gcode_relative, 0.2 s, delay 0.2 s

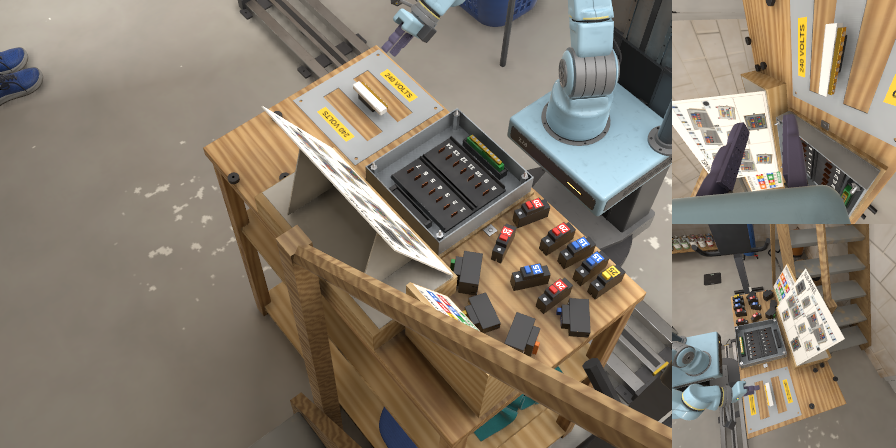R 407 -282 175, 80 -6 -60, -60 -15 -78, 37. Base. Camera 1255 812 1613, -27 -47 -84, -81 59 -6

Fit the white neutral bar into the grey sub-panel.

G91 G1 X-0.7 Y-7.7 Z-12.4 A1.5 B-3.2 C0.0 S37.2
